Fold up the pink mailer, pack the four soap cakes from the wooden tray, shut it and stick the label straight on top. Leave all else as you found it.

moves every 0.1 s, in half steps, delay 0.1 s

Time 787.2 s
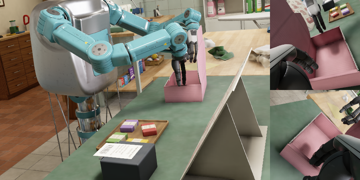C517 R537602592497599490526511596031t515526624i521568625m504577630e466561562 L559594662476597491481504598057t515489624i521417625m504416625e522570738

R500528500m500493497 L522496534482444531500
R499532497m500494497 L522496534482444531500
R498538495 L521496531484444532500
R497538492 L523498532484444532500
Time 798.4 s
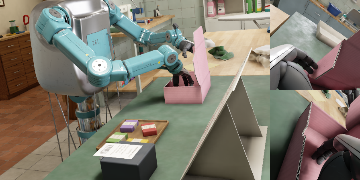C517 R541622615500600500566500576058t515509624i522582625m504581625e461576571 L560591648482534408404474509057t515489624i521415625m505419625e505579754

Rt500506500i500498501 L490492432525478463500m499498500
Rt500505500 L502494435524478465500i501502500m499497500
Ri500499500 L512498442524478469500
Rt500504500 L519502447525478474500
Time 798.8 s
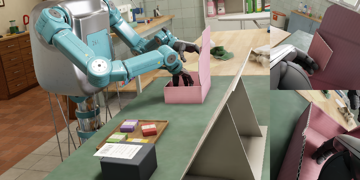C517 R541622615501600500566499575058t515509624i522583625m504582625e461577571 L558590635506551414400498492056t515489624i521418625m504418625e501590737

Rt500503500 L522504455520482478500
L524504465515488485500e507500449
L520504478508492492500i500498500e509496469
L511504490503498497500
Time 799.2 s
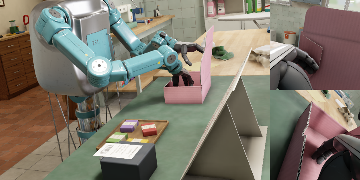C517 R541622615501600500566499576058t515509624i522583625m504582625e461576571 L563591627525560424403516481056t515489624i521419625m504417625e501593722

L497502503497504503500
Rt500503500 L479498519488512512500m501500500
L465498540479520524500
L458500558472526534500i500498500
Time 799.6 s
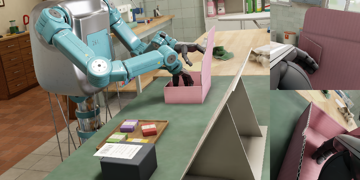C517 R541622615501600500566499576058t515509624i522583625m504582625e461577571 L561591627522558422402513482056t515489624i521418625m504417625e501593724

L461502564482532527500i500498501
L469502556506538502500i500498501e526444607
L476506551522540484500e538428593
L479508550530540476500e536424579
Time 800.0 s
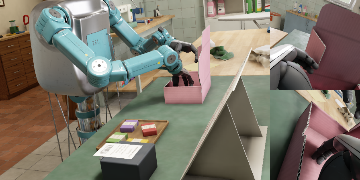C517 R541622615501600500566499575058t515509624i522583625m504582625e461577571 L552590639496553415400499503057t515489624i521416626m505417625e502587745

L485506539525532482500i500501499
L494504519512518492500
Ri500500501
hold
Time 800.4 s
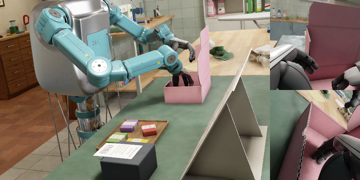C517 R541622615501600500566499576058t515509624i522583625m504582625e461577571 L548592647487566426404509525057t515489624i521417625m505417625e507575757

hold
hold
R497480497
R497434497 L501502498503504497500
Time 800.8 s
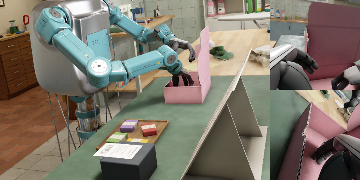C517 R541622615501600501566499576058t515509624i522582626m504582625e461577571 L548592647486566426404509526057t515489624i521417625m505417625e507575757

R501392494502502501500t500500501 L497498492514522488500
R497390486506508502500 L493498486526542481500
R496418453520524509500 L495498482531552479500
R496450420533540514500 L495500482532556477500
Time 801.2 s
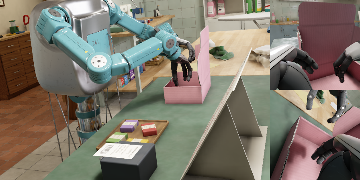C517 R541604614500600502567499574057t515511625i521583626m504582625e462571567 L547592646481574436410512541057t515489624i521417625m505417625e512570756

R493472401540548517500 L493500482532556477500
R492482398542552518500 L491500481532556477500
R492490398544552519500 L492502479531556474500
R493490401542552518500 L493506475529556473500
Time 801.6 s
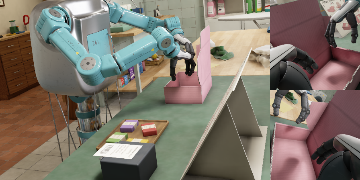C517 R539596596493595530588492547057t515511625i521583626m504582625e454571558 L545593643474590465436511576057t515489624i521417625m505417625e523561749

R491490400542552518500 L499514467525556472500
R490492402542552518500e459498474 L505522459520556469500
R496496418543550516500 L510536452516554468500
R507496438544550515500 L512548453513550471500
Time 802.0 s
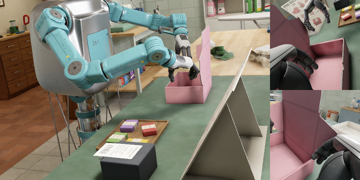C517 R538593576499580560600496508057t515511625i521583626m504582625e445572553 L545596638485598491474505596057t515489624i521417625m505417625e529558735

R520500465546548514500 L509562469509534480500
R528502486547548512500 L505568485505518489500
R531504498547548512500 L500570496
R532504503547548512500 L500568500499502497500
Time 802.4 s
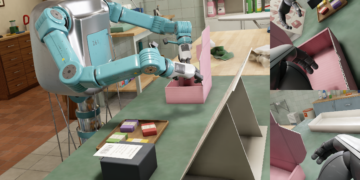C517 R542591568517556581596510473057t515511625i521583626m504582625e441575553 L548608631499600500500500600057t515489624i521417625m505417625e530560723

R532502512544544510500 L500558500
R529502528536536507500 L500548500
R522500549522522505500 L500540500
R514502558 L500534500
